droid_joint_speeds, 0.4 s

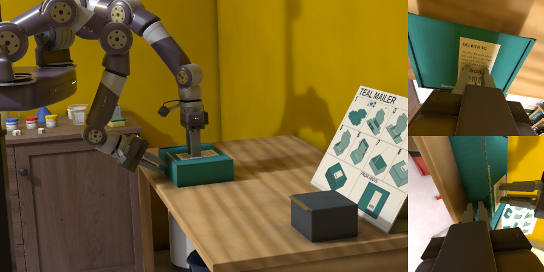R joints -21 63 43 97 -1 -82 -90, 442 -34 818, 79 32 -53, 49 19 85, 12. L joints -24 56 33 49 -2 41 48, 533 -1 856, 2 1 -100, 38 -93 0, 30. Torso joints 779. Base. Camera 799 -1924 1322, -12 97 -21, 99 11 -4

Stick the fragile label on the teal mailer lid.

[0.00, 0.00, 0.00, 0.00, 0.00, 0.00, 0.00, 0.87, -0.11, -0.22, 0.17, 0.22, -0.01, -0.17, 0.12, 0.68, 0.000, 0.000, 0.000, 0.000]
